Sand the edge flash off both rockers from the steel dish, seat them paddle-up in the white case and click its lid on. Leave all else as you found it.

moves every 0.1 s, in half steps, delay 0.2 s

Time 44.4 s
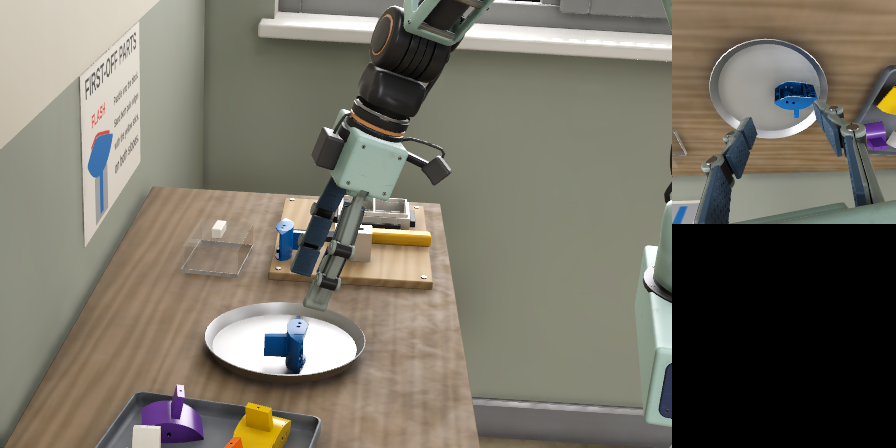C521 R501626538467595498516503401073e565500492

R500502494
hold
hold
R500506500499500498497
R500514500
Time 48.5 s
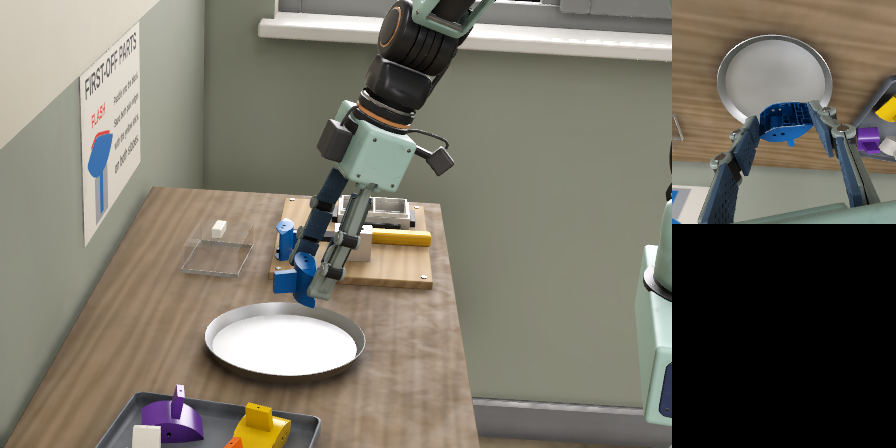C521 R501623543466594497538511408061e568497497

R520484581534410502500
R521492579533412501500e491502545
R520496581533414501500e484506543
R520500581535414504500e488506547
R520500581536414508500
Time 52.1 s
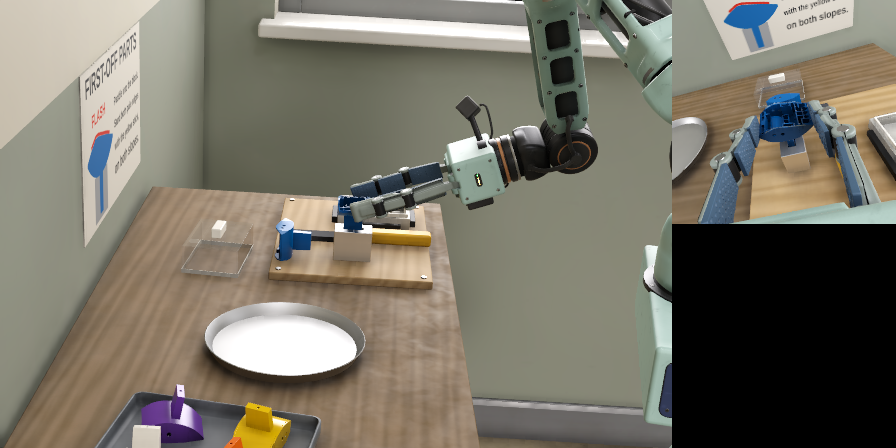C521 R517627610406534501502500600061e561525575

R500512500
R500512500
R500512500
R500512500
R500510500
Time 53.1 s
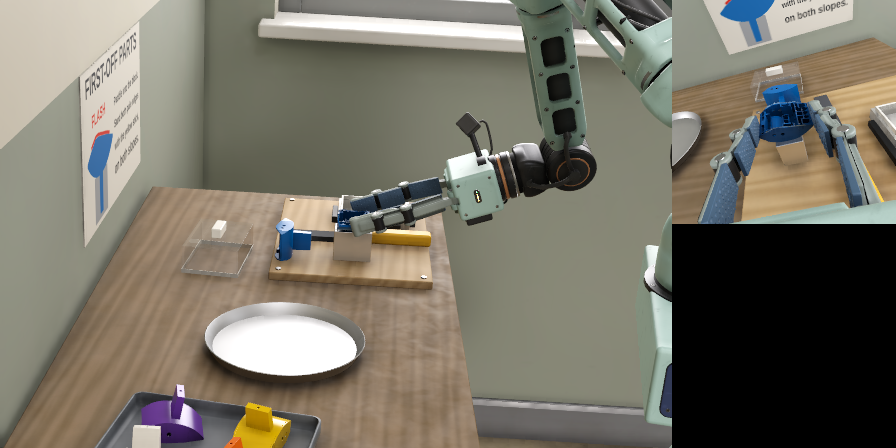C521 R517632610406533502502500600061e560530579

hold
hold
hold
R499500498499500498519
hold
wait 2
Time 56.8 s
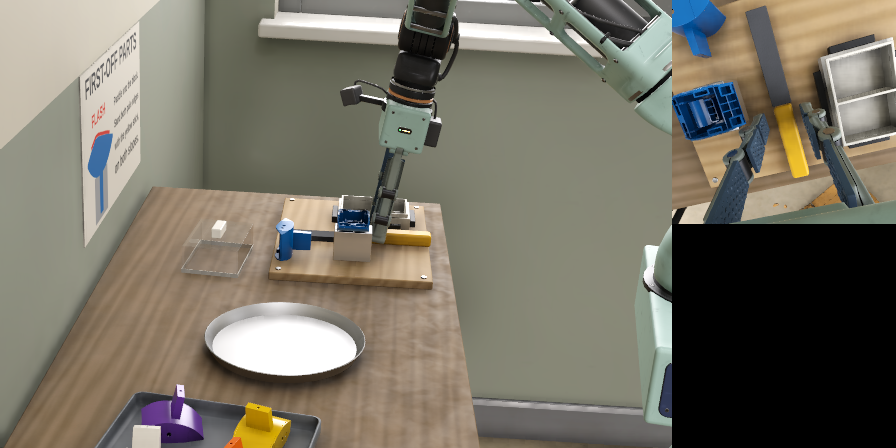C521 R523641625484599500503500600042e538526550

hold
R500500500
R500500500500500500460
R500500500500500500460
R500500500500500500460
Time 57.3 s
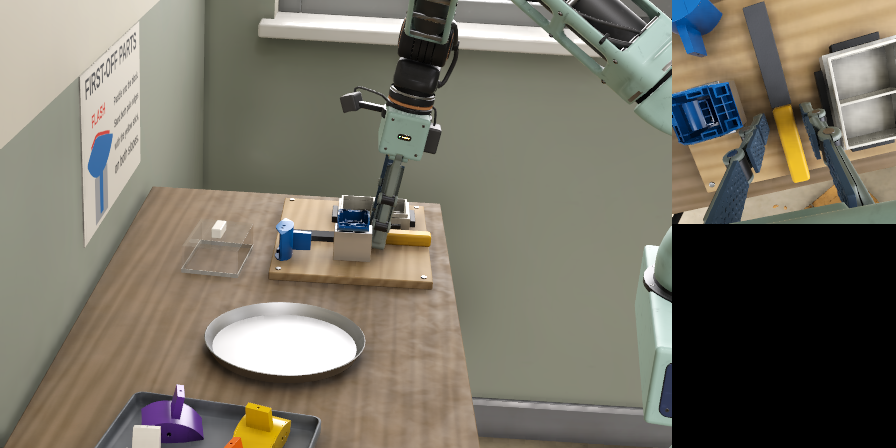C521 R523643625483599500503500600042e538527551

hold
hold
hold
R500494500
R500482500
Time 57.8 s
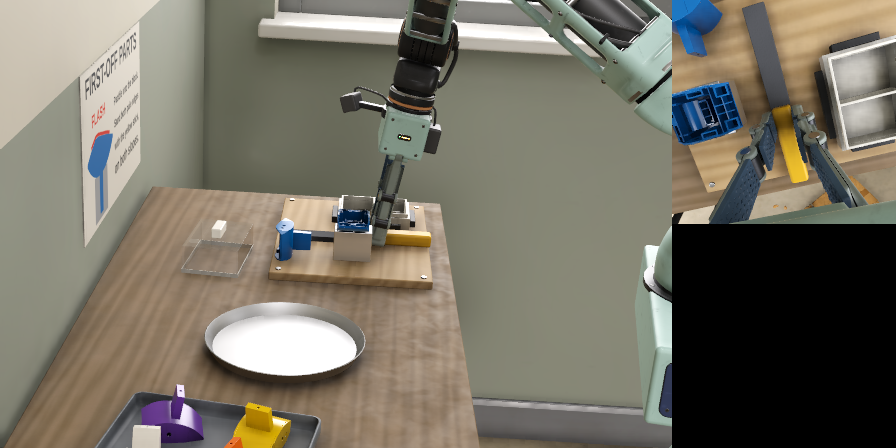C521 R523643625483599500503500600021e538527551

R500464500
R500446500
R500434500e511474480
R498430501e513474478
R497440500e512478484
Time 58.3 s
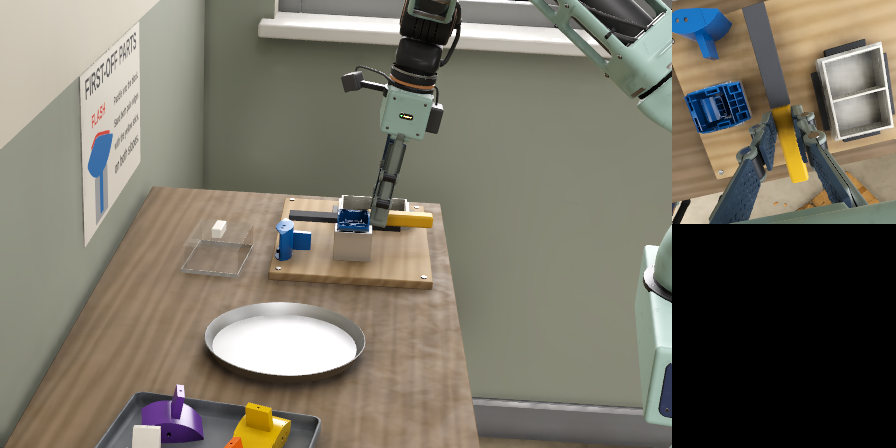C521 R523634625483599501504500600021e540523548

R500458500e509484489
R500476500
hold
hold
hold
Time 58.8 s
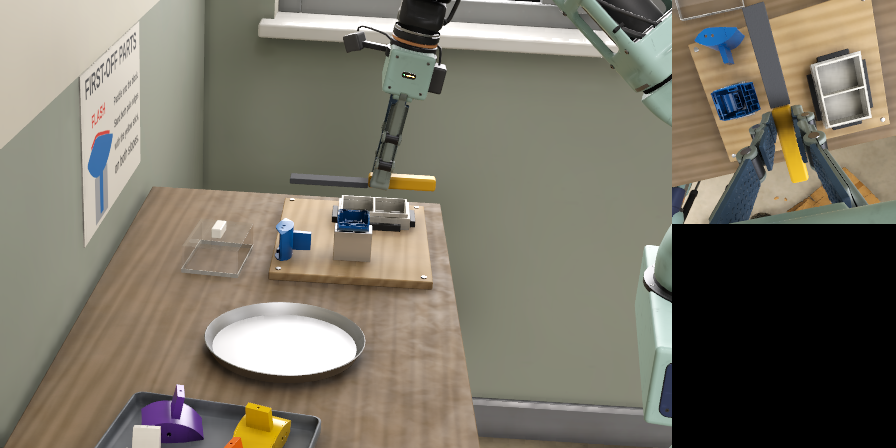C521 R523622625484599500503500600021e543518544

hold
R502500487493500501500
R506500473483498502500
R510502462476498500500
R510508457473498500500
R508514464476498500500
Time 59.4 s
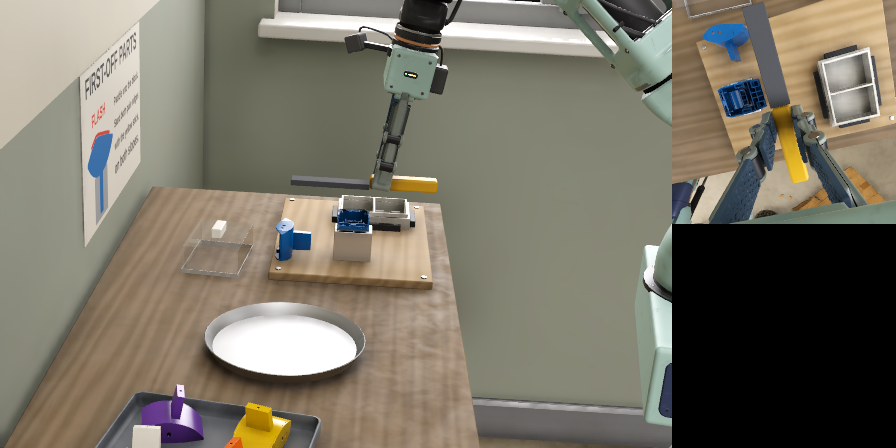C521 R524622622483598495503506600021e544517546

R507518478484500500500
R504516489492500499500
R502512496
hold
hold
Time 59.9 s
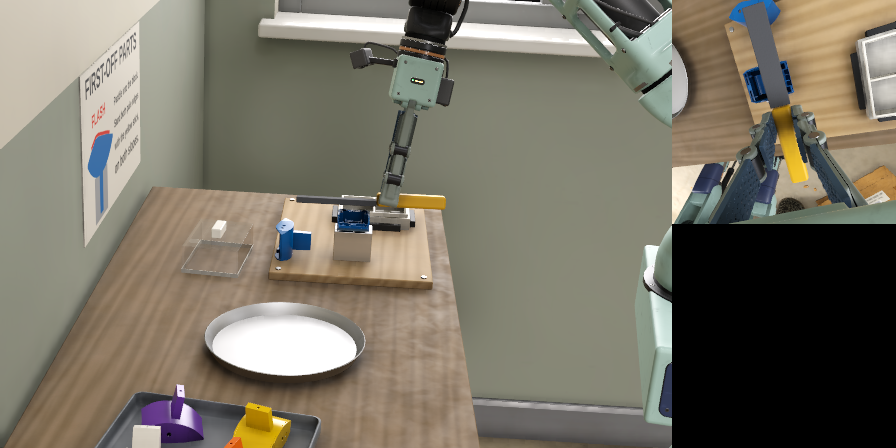C521 R526625615484596477502524597021e544520551

hold
R510500502
R528502502502500499500
R542502503
R547502502
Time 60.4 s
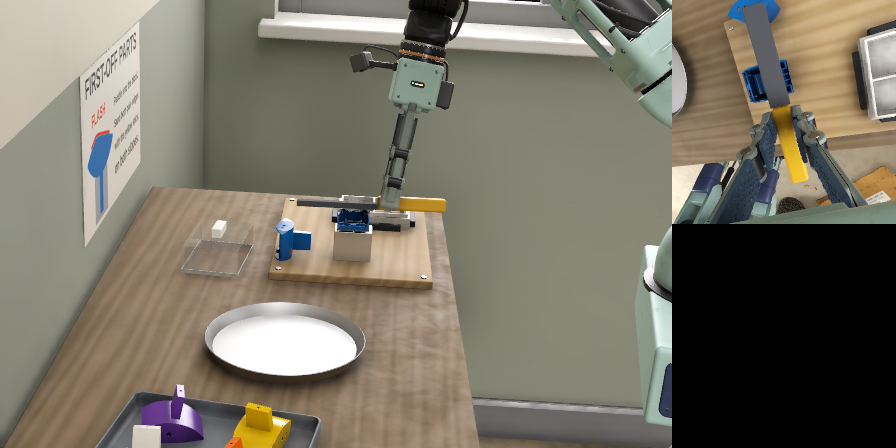C521 R527626615484596477502524597021e544520552

hold
R487502501
R459504499
R452504500
R474504501
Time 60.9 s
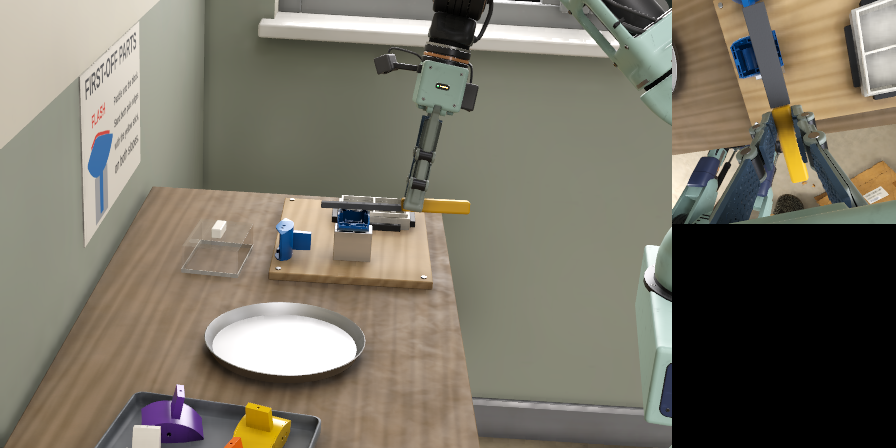C521 R533626615484596478502523597021e546519553

R513504499
R541502499500500500500
R550502499
R524502500
R487504501
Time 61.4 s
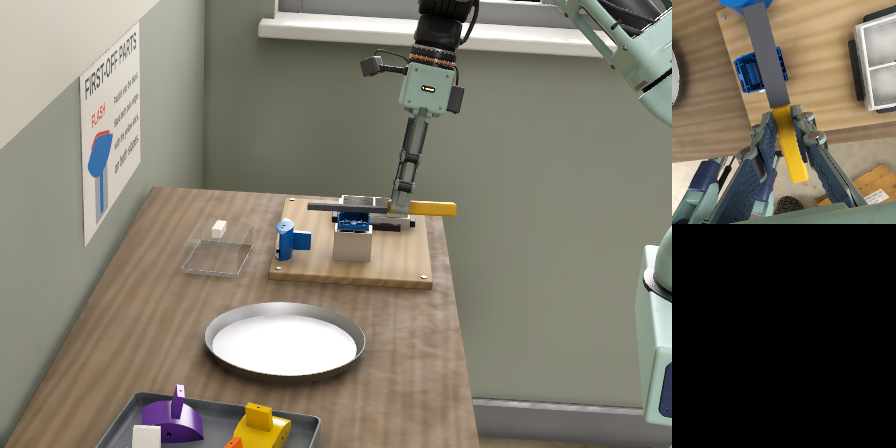C521 R531627615484596478502523597021e546519553

R460504500
R452504500
hold
R510502499
R538502498
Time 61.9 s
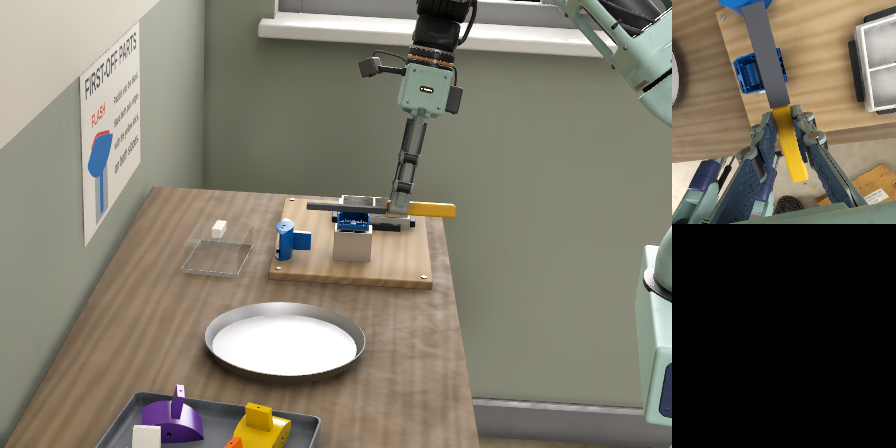C521 R528628615485596478502523597021e545520553

R548502498500500497500
hold
R490504501
R462504502
R452504500
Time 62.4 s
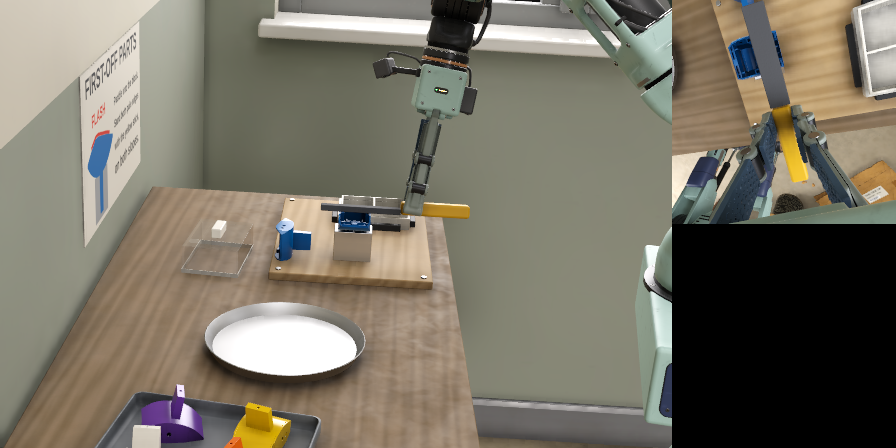C521 R534628615485596478502523597021e548518553

hold
R510502496
R537502497
R548502498
R527502498
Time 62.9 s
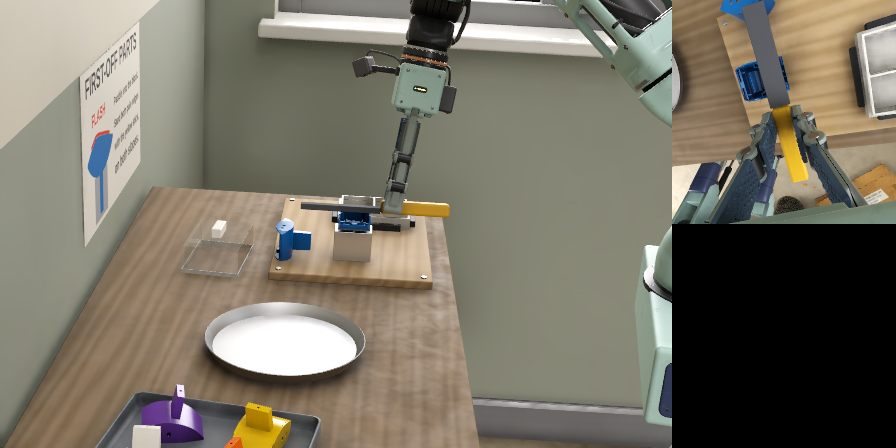C521 R528628615485596478502523597021e546519553

R487502498
R459502496500498497500
R451504495
R473504494500500497500
R510504494
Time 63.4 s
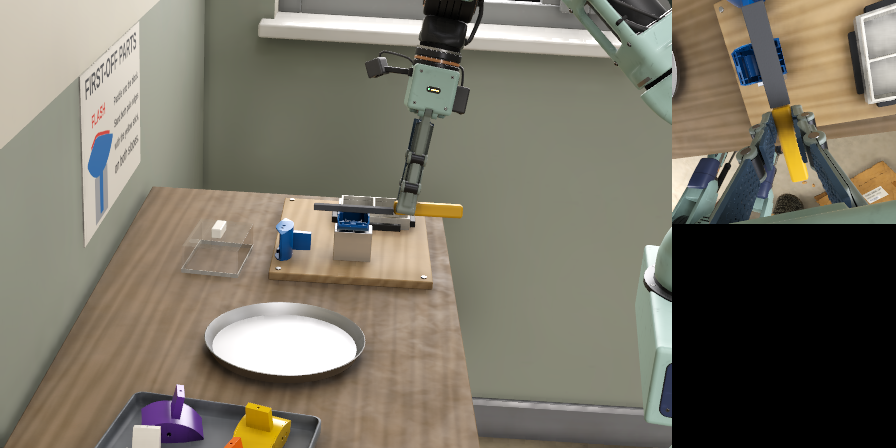C521 R530627615485596478502523597021e547518553

R536502493
R549502492
R529502493
R490504495
R461504494499498496500
